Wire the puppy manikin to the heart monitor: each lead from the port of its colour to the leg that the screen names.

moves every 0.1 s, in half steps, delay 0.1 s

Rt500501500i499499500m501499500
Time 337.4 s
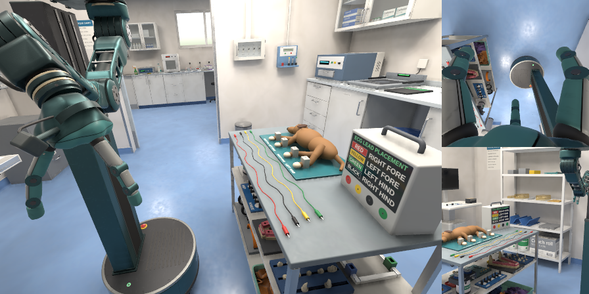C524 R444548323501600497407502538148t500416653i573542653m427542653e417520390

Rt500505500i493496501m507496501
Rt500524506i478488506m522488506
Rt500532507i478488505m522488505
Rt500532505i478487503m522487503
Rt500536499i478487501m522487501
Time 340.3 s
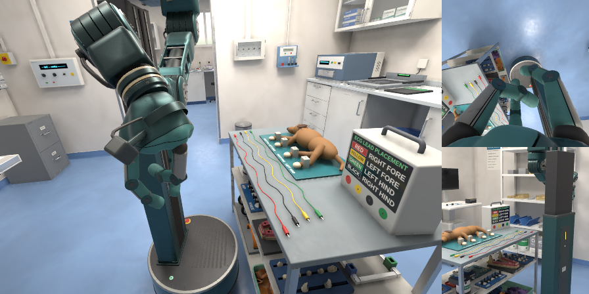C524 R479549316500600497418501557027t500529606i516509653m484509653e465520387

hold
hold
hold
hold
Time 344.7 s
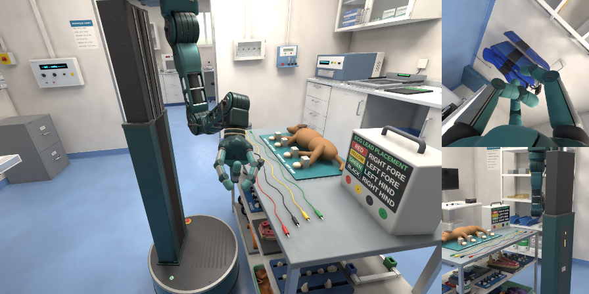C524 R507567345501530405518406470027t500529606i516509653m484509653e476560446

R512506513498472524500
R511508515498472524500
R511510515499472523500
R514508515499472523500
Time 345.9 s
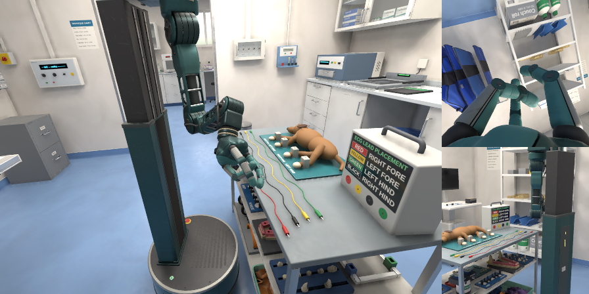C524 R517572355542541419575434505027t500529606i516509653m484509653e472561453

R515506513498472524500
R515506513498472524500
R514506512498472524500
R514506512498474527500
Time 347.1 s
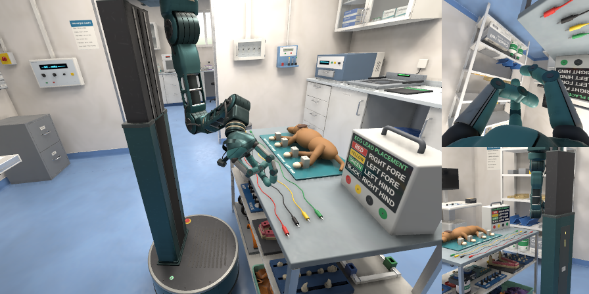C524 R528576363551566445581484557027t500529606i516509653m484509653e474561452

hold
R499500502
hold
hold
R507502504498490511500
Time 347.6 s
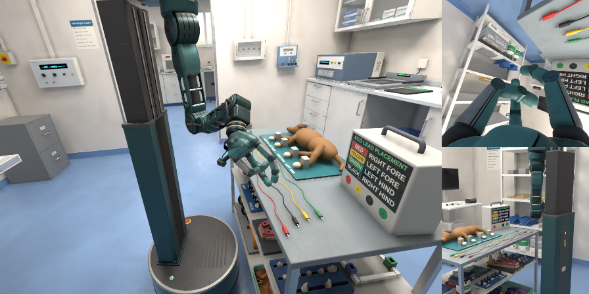C524 R528576363552566446580485558027t500529606i516509653m484509653e474561452

R515506510496478523500
R518506513495474527500
R518506513494476526500
R518506513494476526500
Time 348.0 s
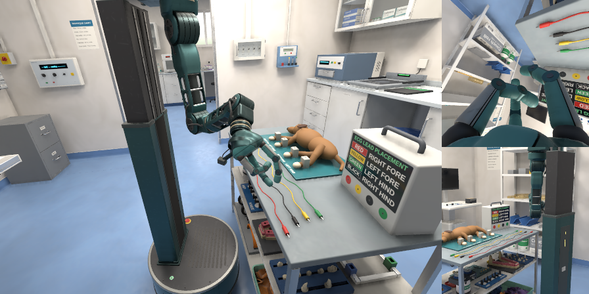C524 R531578366548573451572499570027t500529606i516509653m484509653e475561452

R516506511492474528500
R516504511492476528500
R516506511492478528500
R519506511492476528500
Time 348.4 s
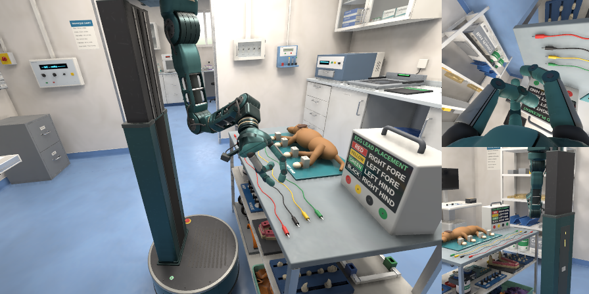C524 R534579368540580455556517581027t500529606i516509653m484509653e477560451

R518506513492476528500
R516506511491478529500
R516508511489478528500
R516508511489478528500
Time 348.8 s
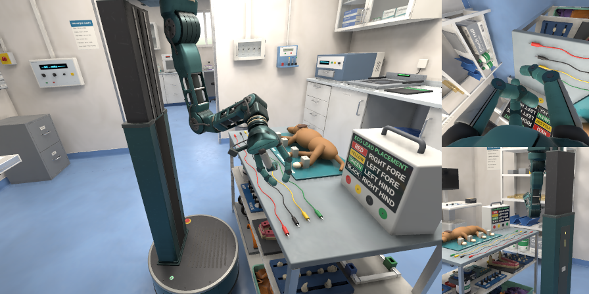C524 R538581371530585456535533587027t500529606i516509653m484509653e479560451

R515508513489478528500
R515506510489480528500
R513506509488480529500
R513506509487480528500
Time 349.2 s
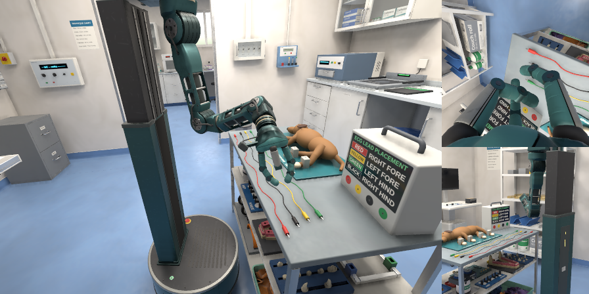C524 R541583373518586452512546588027t500529606i516509653m484509653e480560452

R512508508488482526500
R509508505489486522500
R506506502491490516500
R502504501496494507500
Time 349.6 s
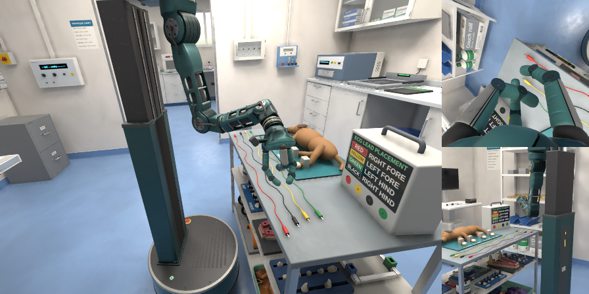C524 R543584374508584446492554584027t500529606i516509653m484509653e481560452

hold
hold
hold
hold
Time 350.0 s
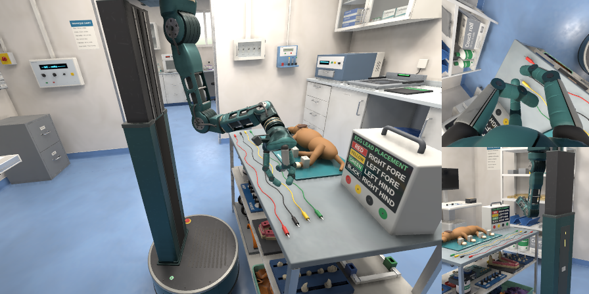C524 R543584374507584446489555583027t500529606i516509653m484509653e481560453

R500508500e501508498
R500522500e501522498
R500536500e500536500
R500546500e500542500
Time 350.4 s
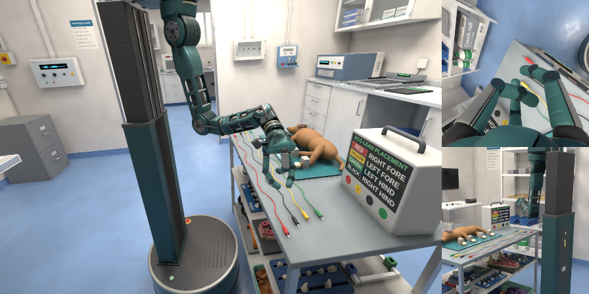C524 R543589374507584446489555583027t500529606i516509653m484509653e481564453

R500552500e500542500
R500546500e500540500
R500540500e500540500
R500540500e501540498
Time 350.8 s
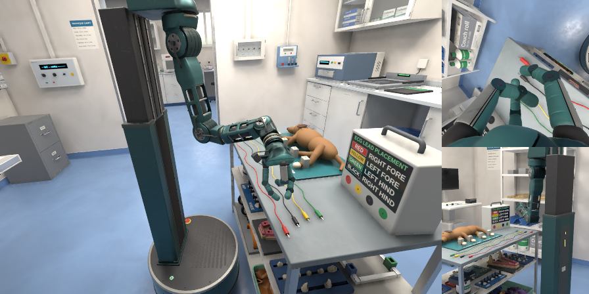C524 R543600374507584446489555583027t500529606i516509653m484509653e481574453

R500540500e500540500
R500538500e501540498
R500540500e501540498
R500536500e501540498
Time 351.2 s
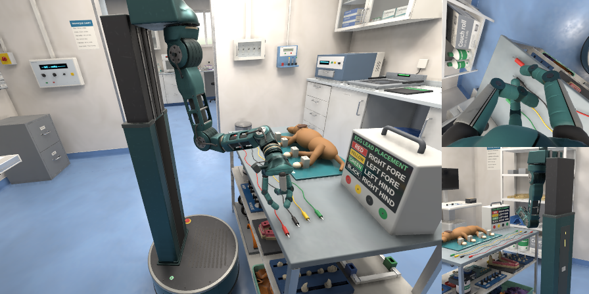C524 R543609374507584446489555583027t500529606i516509653m484509653e481583453

R500526500e504540498
R500514500e504526498
hold
hold
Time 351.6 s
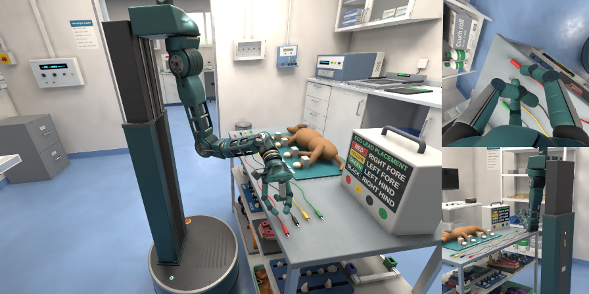C524 R543612374507584446489555583027t500529606i516509653m484509653e481588452

hold
hold
R506526484502498501500
R510548467
R509544468
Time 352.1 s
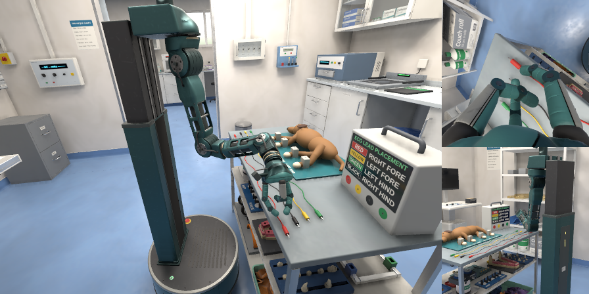C524 R544616372507584446488554583027t500529606i516509653m484509653e482588451

R505530478
R502516491
R500508497
R500508500
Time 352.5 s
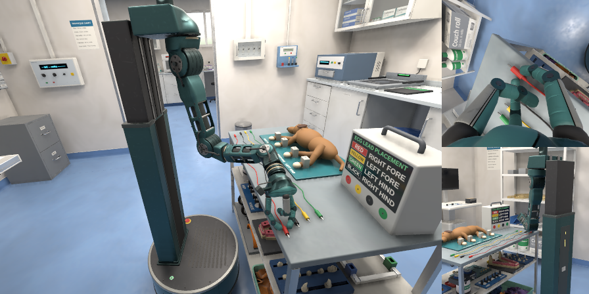C524 R545622368507584447488554583027t500529606i516509653m484509653e483587450

R500512500
R500510500
Ri500500499m500500499
Ri501501500m499501500
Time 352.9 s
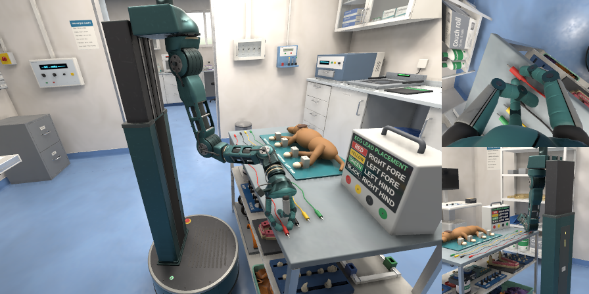C524 R545623368508584446488554583025t500529606i515508652m485508652e483587450

Ri502501500m498501500
Ri504502501m497502501
R500502500i505503502m495503502
R500496500i506503504m494503504
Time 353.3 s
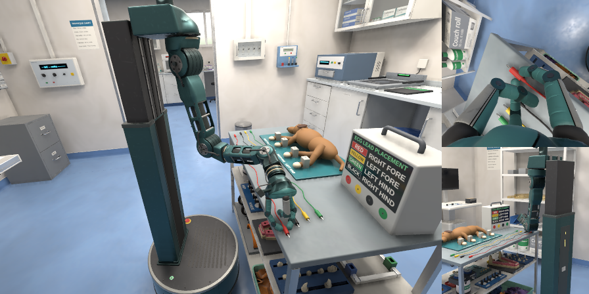C524 R545623368508584446488554583025t500529606i514508651m486508651e483587450

R499494502
Ri499499500m501499500
Ri495497498m505497498
Ri493496496m507496496
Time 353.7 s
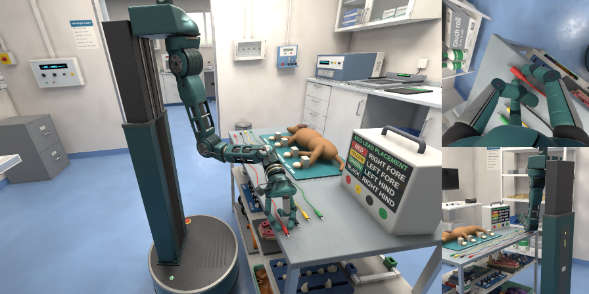C524 R545622368507584446488554583029t500529606i517510654m483510654e483587450

Ri497498498m503498498
Ri493496500m507496500
hold
Ri493496501m507496501
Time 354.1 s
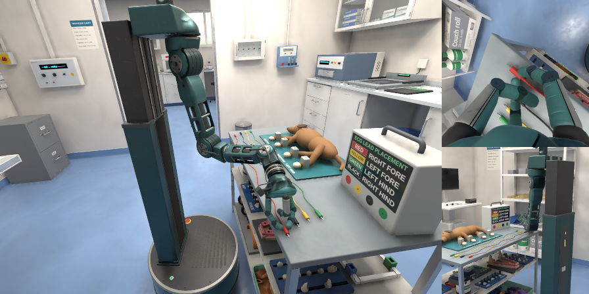C524 R545622368507584446488554583020t500529606i512507652m488507652e483587450

R501500498i491495499m509495499
Ri490494498m511494498
Ri487492495m514492494
Rt500500499i485491492m516491491
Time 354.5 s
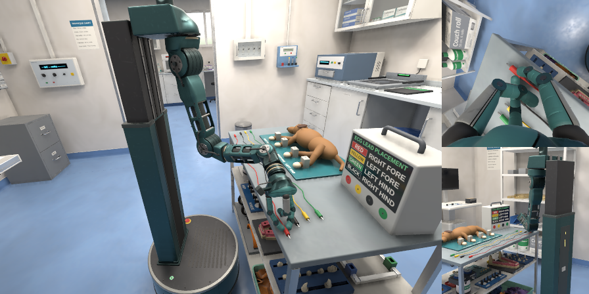C524 R545622368508584446488554583018t500529606i510506655m490506656e484587450

Rt500500498i486492491m514492491
Ri489494493m511494493
hold
hold
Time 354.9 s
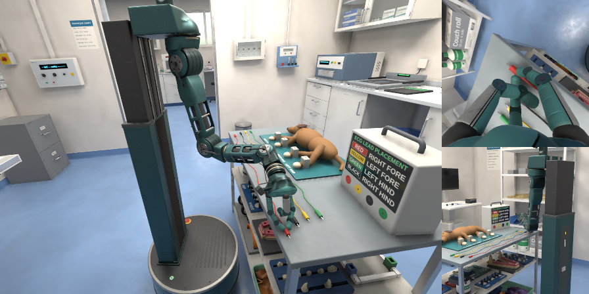C524 R545622368508584446488554583017t500529604i509505655m490506655e484587450

R500502500
R500494500
R500482500
R500464500
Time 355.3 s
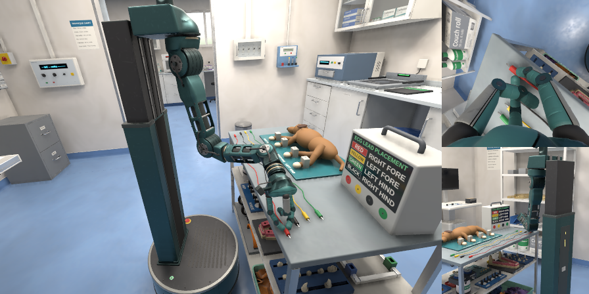C524 R545621368507584446488554583017t500529604i509505655m490506655e484587450

R500454500
R500468500
R500488500
hold
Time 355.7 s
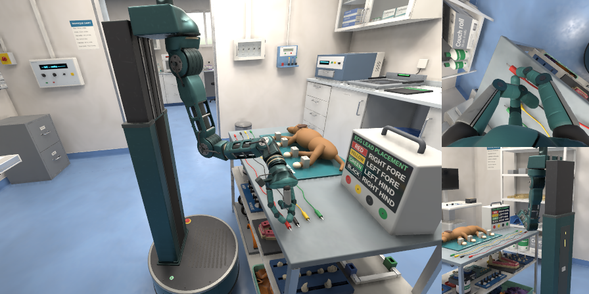C524 R545613368507584446488554583017t500529604i509505655m490506655e484587449

hold
R511504509492494501500
R524506518483488498500
R536508523478482495500
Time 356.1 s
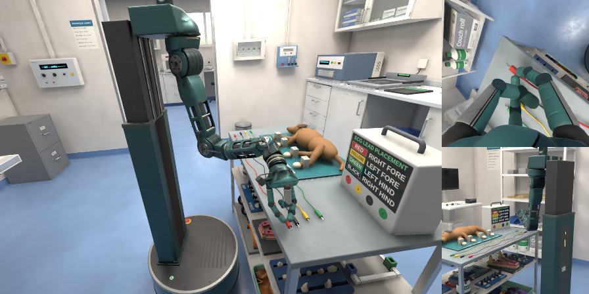C524 R546614369509582443486557581017t500529604i509505655m490506655e483587451

R543508521477476490500
R548506520478472489500
R553504521481470489500
R554500523485468487500
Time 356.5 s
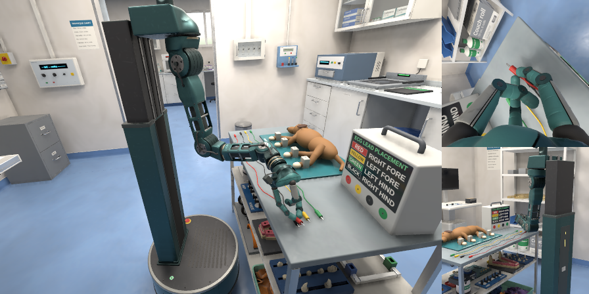C524 R557615374526570433477571566017t500529604i509505655m490506655e479588454

R554500526489466488500
R556498530491464489500
R556498533492464491500
R557500535495462493500
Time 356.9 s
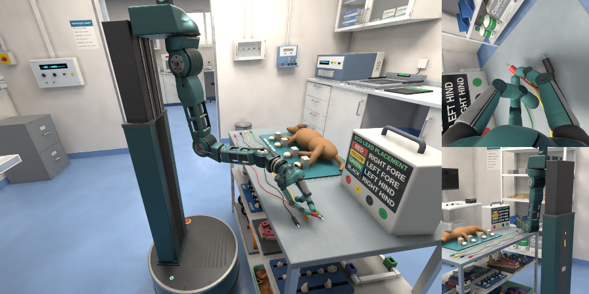C524 R570614380548561437467579552017t500529604i509505655m490506655e478589455

R555500537498462496500
R553498540501462496500
R550500543503462497500
R549502544504462501500
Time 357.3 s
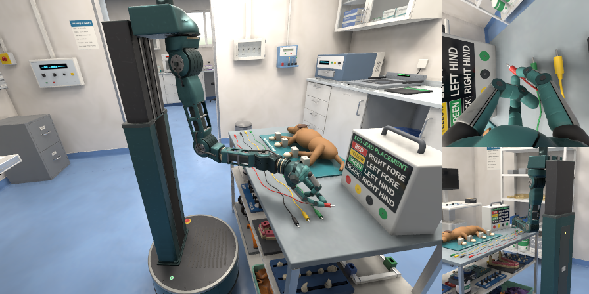C524 R583614389566559453456580540017t500529604i509505655m490506655e480588454

R548500546505462504500
R545500546506464508500
R540502545507464511500
R536502544510466513500
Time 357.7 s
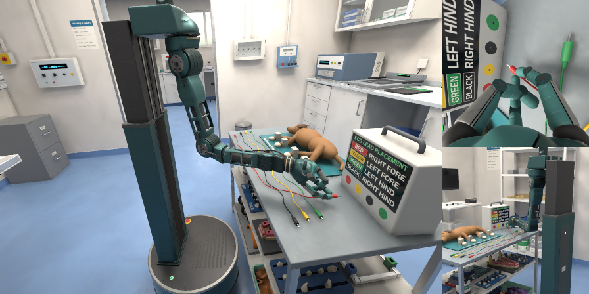C524 R593615400573564475443577529017t500529604i509505655m490506655e484587451

R533502544508468515500
R535498543507468519500
R536494541507470522500
R539488544505472525500
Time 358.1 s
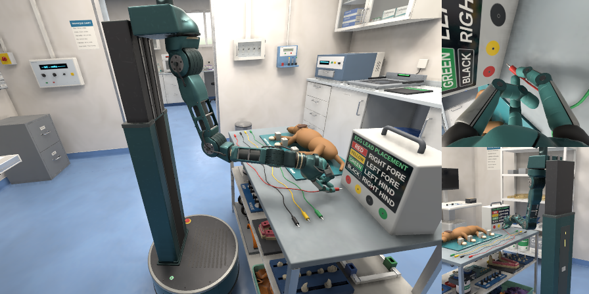C524 R601615410567574497428567517017t500529604i509505655m490506655e493584446

R542482544502476525500
R535484530502484520500
R525490516501492511500
R513494506500496503500
